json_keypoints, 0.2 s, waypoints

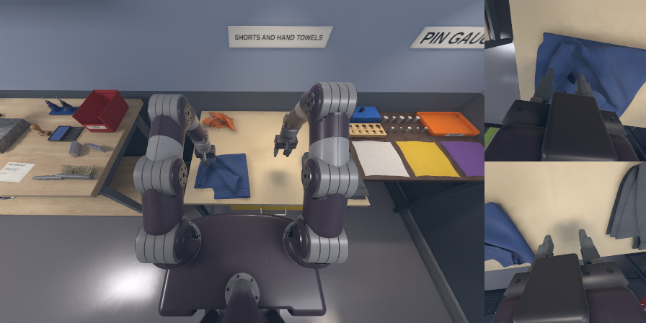R 482 -201 943, 0 0 -100, 0 -100 0, 52. L 487 183 871, 7 0 -100, 1 -100 0, 45. Base. Head 0 58. Camera 13 0 1624, 53 0 -85, 0 -100 0
{"right": {"points": [481.3, -200.7, 1063.1, 481.6, -165.1, 943.0, 481.8, -237.2, 943.3]}, "left": {"points": [478.1, 182.2, 990.6, 487.1, 150.1, 870.8, 486.7, 215.2, 871.0]}, "base": [0.0, 0.0, 0.000], "head": [-0.002, 1.013]}

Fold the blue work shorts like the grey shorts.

{"left": {"points": [478.9, 180.2, 983.7, 488.8, 149.6, 863.9, 488.5, 211.6, 864.2]}}
